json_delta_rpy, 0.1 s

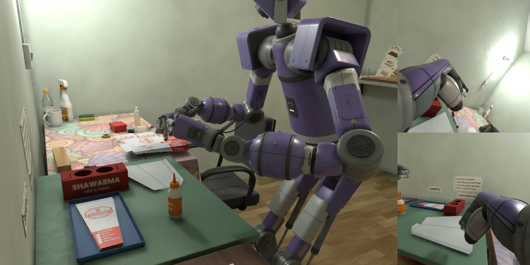R 455 -194 98, 28 65 -71, 89 10 45, 0, tips 21 44 80, 17 48 125, 6 43 74, -10 40 67. L 466 54 233, 11 -99 0, -93 -11 -36, 0, tips 21 -44 81, 17 -48 124, 6 -44 74, -10 -40 66. Base. Camera 675 989 458, -27 -92 -27, -96 29 -1

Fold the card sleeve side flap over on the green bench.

{"right": {"position": {"x": -1.3, "y": 0.0, "z": -1.6}, "rotation": {"roll": -1.2, "pitch": 0.2, "yaw": 1.1}}}
